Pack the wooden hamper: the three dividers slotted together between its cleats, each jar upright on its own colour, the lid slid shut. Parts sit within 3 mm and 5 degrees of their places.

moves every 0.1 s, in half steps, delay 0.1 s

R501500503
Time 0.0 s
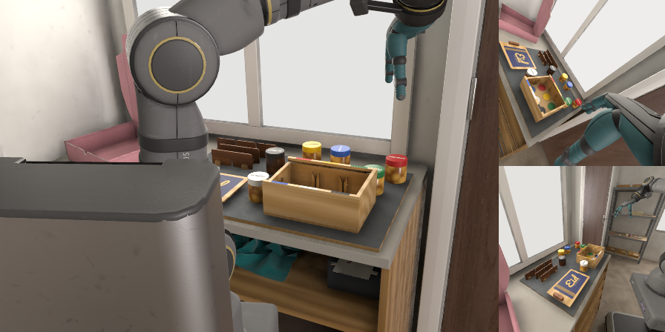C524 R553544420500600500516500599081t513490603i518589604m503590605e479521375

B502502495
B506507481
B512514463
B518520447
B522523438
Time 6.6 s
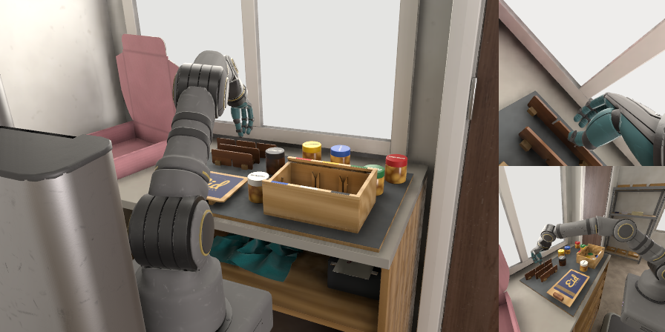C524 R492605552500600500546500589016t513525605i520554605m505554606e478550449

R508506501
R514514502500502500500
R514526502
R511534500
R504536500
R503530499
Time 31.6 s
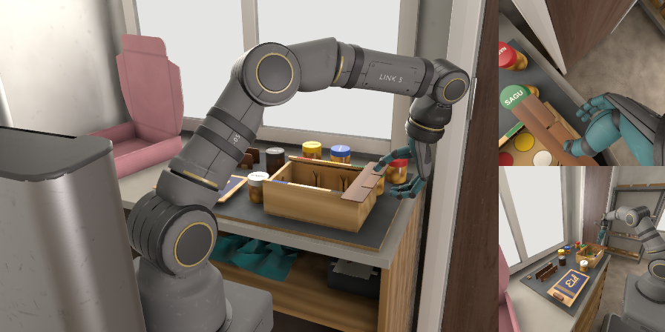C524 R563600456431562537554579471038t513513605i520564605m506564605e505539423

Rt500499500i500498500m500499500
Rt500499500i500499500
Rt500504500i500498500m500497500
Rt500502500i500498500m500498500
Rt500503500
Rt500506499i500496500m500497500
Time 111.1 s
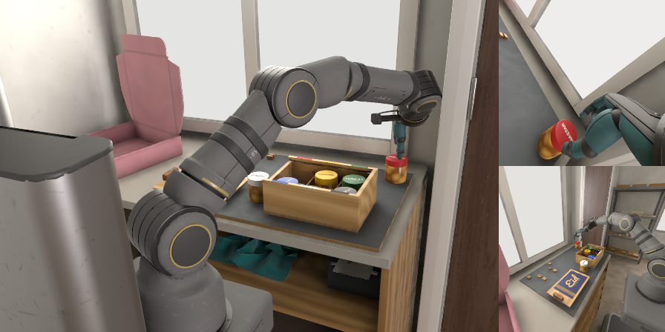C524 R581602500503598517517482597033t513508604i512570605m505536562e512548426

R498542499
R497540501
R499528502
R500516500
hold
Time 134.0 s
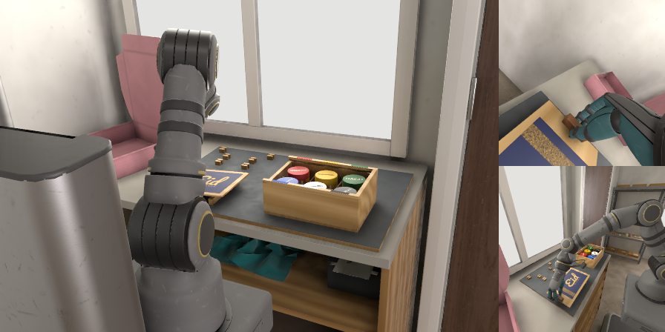C524 R446615513500600500412500547009t512529606i518551608m503551608e476533433

hold
R502482501
R504464500
R514438497
R530424495
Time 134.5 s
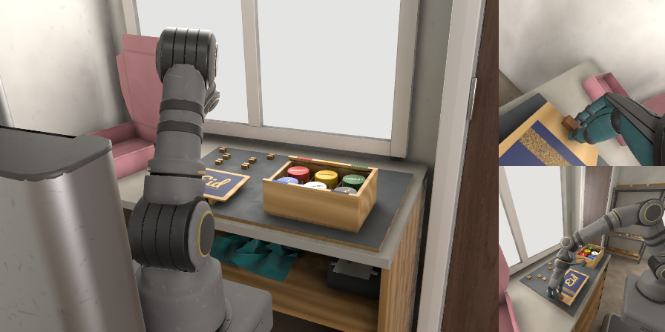C524 R447612513500600500412500547009t512527606i518549607m503549608e476533432

R557430493500502500500
R580452489
R580476489
R567490490
R539498494
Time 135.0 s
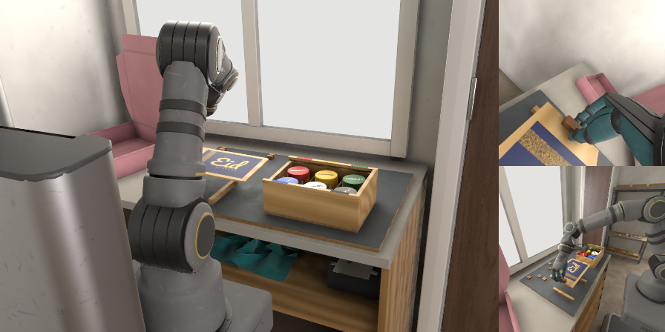C524 R459601511500600500412500548009t511527606i518549607m503549608e478530427

hold
hold
hold
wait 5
R511498494499504497500
R522496487497506497500
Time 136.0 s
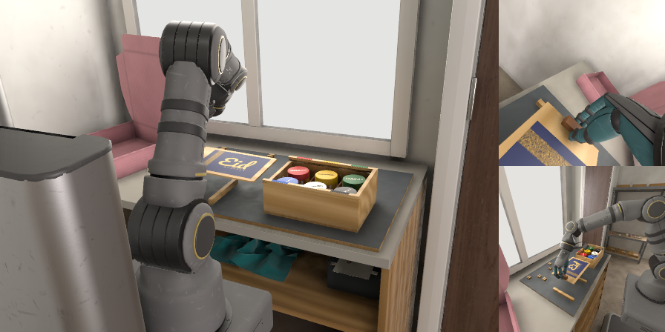C524 R463601511500600500412500547009t511527606i518549607m503549608e479530427

R531494482496506494500
R531496482496506494500
R522496487
R511498494
R504498500498500499500
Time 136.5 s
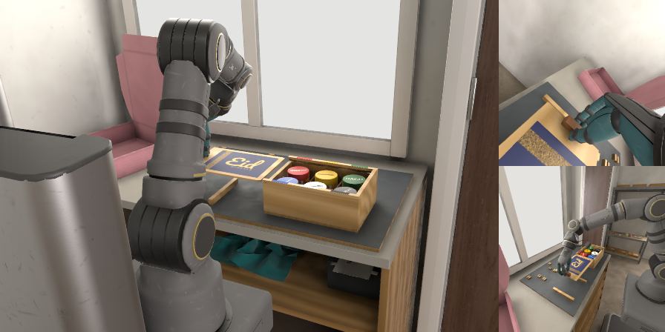C524 R467601508503600498414504551009t511527606i518549607m503549608e479529424

hold
hold
hold
hold
R507500494
R515500491
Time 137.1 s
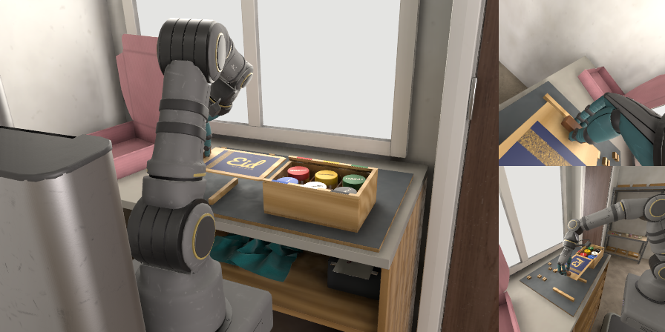C524 R468601508503600497414504551009t511527606i518549607m503549608e479529425

R523500486
R526500485
R528500485
R528502485
hold
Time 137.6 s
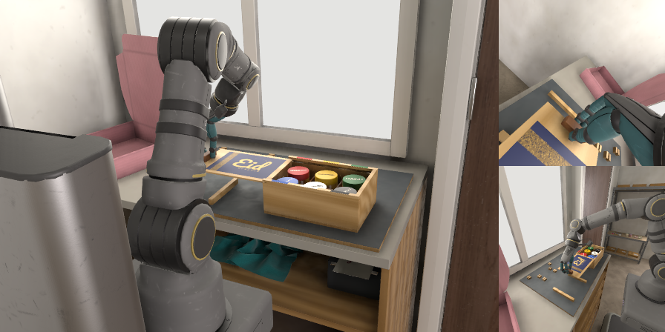C524 R472601505503600497414504551009t511527606i518549607m503549608e480528423

R511500494
hold
hold
hold
hold
hold
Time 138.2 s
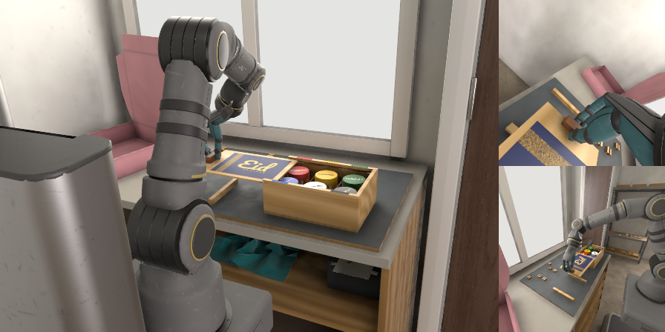C524 R474601504503600497414504551009t511527606i518549607m503549608e480528422

R519498490
R539498479
R564498465
R576500457
R586500453
R589498452
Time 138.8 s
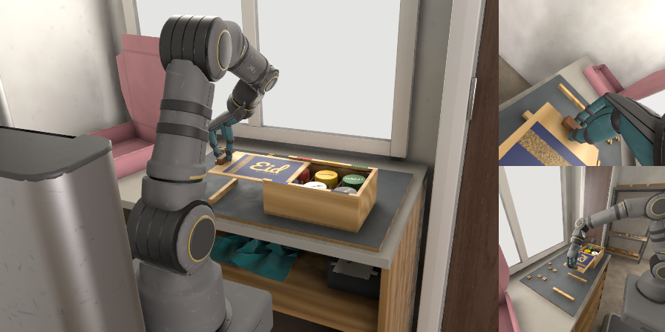C524 R483601499503600498414504551009t511527606i518549607m503549608e481527420

R589498450
R587498451
R581500455
R572500462
R556500469
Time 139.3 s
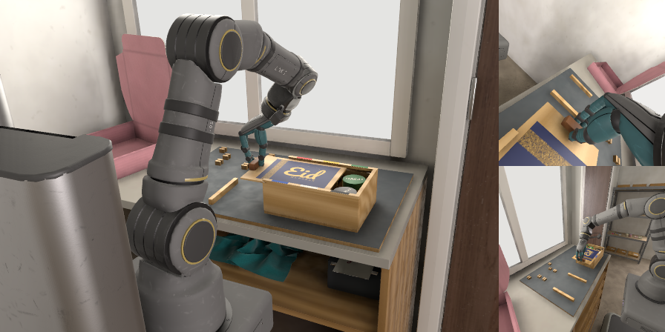C524 R501601489503600498414504551009t511527606i518549607m503549608e485527417

R544500477
R534498481
R530498484
R520498489500502500500
hold
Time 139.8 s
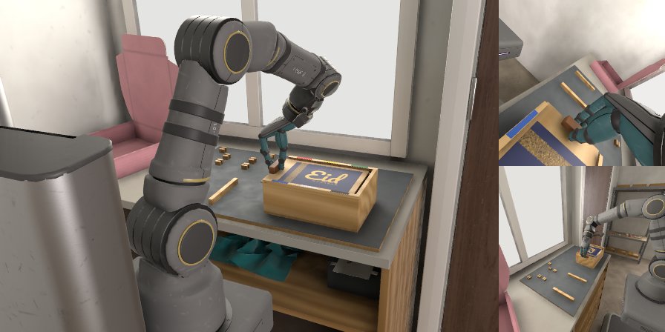C524 R511601484503600497414504551009t511527606i518549607m503549608e488528417

hold
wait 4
R503498499t499504499i500497499m500495498
R503496499t500501500i500499500m500499500
Rt500499500i500501500m500501500
R503494499t500499500i499502500m500502500
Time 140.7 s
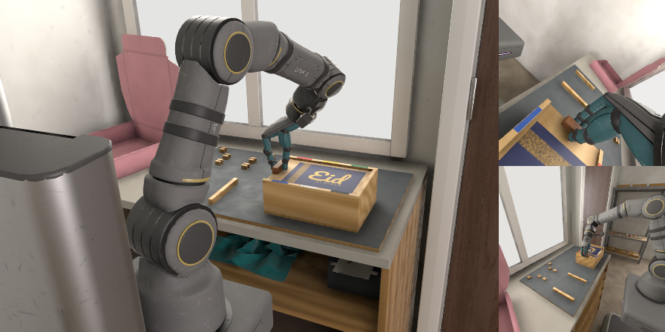C524 R512601483503600498414504552012t511526607i518550607m503550608e488527417

R501484498t500498499i499502499m500502499
R500466500t500497499i499506500m500502499
R499444502t501495499i500505498m500506499
R494426504t501492499i501515497m501510498
R483414510t501489499i502514498m501513498
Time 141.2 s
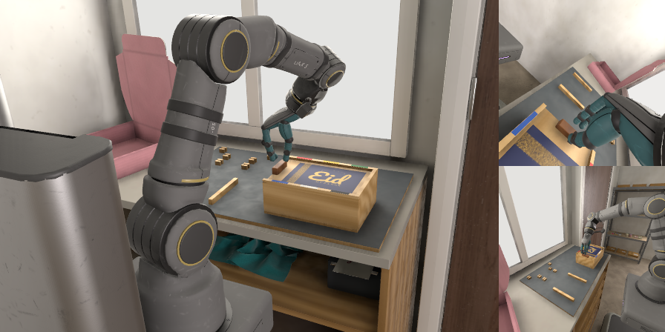C524 R511593484503600498414504552022t512521605i517554606m503556607e486526415

R474410515i502513499m502510499
R472422517i502506500
R478440513t501498500i501501500m501502500
R486466507i501500500
R494484504
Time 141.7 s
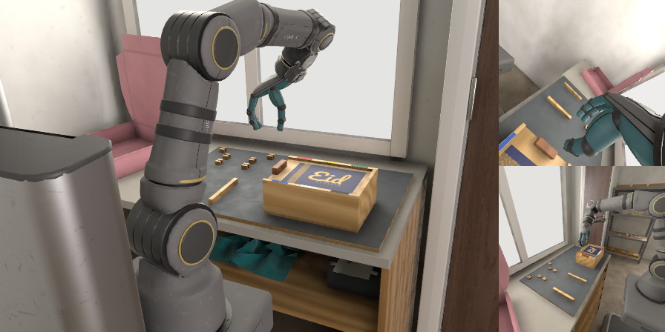C524 R507579486503600498414504552041t512513605i520566605m505566606e484525414

hold
hold
hold
hold
hold
